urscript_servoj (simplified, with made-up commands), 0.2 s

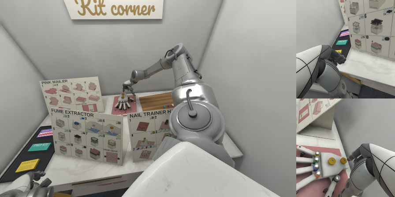R joints 74 79 -114 72 -42 15 153, 678 -526 100, 0 0 -100, 100 9 0, 73, tips 9 -10 133, 17 112 134, 6 47 82, -11 43 71. L joints 13 9 -33 138 -9 -114 34, 469 134 133, 0 0 -100, -100 0 0, 104, tips 9 10 133, 25 -112 135, 6 -113 135, -11 -113 131. Torso joints 793. Base. Head -53 41. Camera 106 -70 659, 45 -60 -66, -80 -61 0
right: servoj([1.2923, 1.3783, -1.9831, 1.2558, -0.7394, 0.2585, 2.6618])
right: rq_move(75)
right: set_thumb([0.009, -0.010, 0.133])
right: set_index([0.017, 0.112, 0.134])
right: set_middle([0.006, 0.047, 0.082])
right: set_ring([-0.011, 0.043, 0.071])
left: servoj([0.2289, 0.1560, -0.5842, 2.4164, -0.1531, -1.9914, 0.5907])
left: rq_move(0)
left: set_thumb([0.009, 0.010, 0.133])
left: set_index([0.025, -0.112, 0.135])
left: set_middle([0.006, -0.113, 0.135])
left: set_ring([-0.011, -0.113, 0.131])
set_torso([0.793])
set_base([0.000, 0.000, 0.0000])
set_head([-0.9190, 0.7204])

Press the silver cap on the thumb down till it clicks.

right: servoj([1.2865, 1.3783, -1.9754, 1.2542, -0.7362, 0.2619, 2.6527])
right: rq_move(78)
right: set_thumb([0.009, -0.009, 0.133])
right: set_index([0.016, 0.111, 0.134])
right: set_middle([0.007, 0.047, 0.081])
set_base([0.000, 0.000, 0.0001])
set_head([-0.9168, 0.7211])
